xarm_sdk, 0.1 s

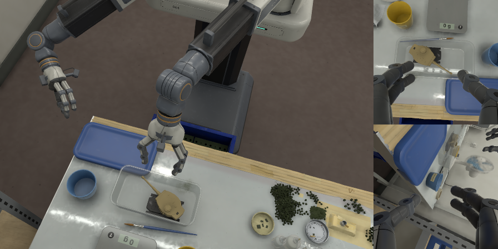R 600 -395 104, 70 63 -32, 3 43 90, 47, tips 0 -33 145, 12 32 146, -12 32 146. L 723 -41 195, 45 0 -89, 2 -100 1, 69, tips 0 44 145, 12 -43 147, -12 -42 147. Camera 1039 67 1039, -47 -7 -88, -27 96 6
right.set_servo_cartesian([599.6, -394.9, 104.1, 109.8, 16.8, 137.8])
right.set_gripper_position(319)
right.move_thumb(0.0, -32.6, 145.2)
right.move_index(11.5, 31.8, 146.4)
right.move_middle(-11.5, 31.8, 146.4)
left.set_servo_cartesian([722.7, -40.6, 195.0, 179.5, -26.6, 1.2])
left.set_gripper_position(467)
left.move_thumb(0.0, 44.1, 145.4)
left.move_index(11.5, -42.6, 147.0)
left.move_middle(-11.5, -42.0, 146.7)

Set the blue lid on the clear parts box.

right.set_servo_cartesian([599.5, -397.7, 95.5, 110.0, 19.1, 137.9])
right.set_gripper_position(330)
right.move_thumb(0.0, -33.4, 145.3)
right.move_index(11.5, 32.9, 146.3)
right.move_middle(-11.5, 32.9, 146.3)
left.set_servo_cartesian([722.7, -40.5, 194.8, 179.5, -26.6, 1.3])
left.set_gripper_position(471)
left.move_thumb(0.0, 44.2, 145.4)
left.move_index(11.5, -42.9, 147.0)
left.move_middle(-11.5, -42.4, 146.8)
